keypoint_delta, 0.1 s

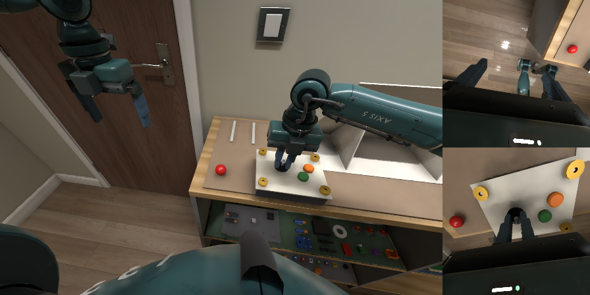R 167 354 306, 0 100 -1, 99 0 -16, 17. L -226 221 324, 0 100 0, 99 0 -16, 110. Base. Camera 438, 0 69 72, 100 0 0

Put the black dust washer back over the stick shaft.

R500505500504500499496500501
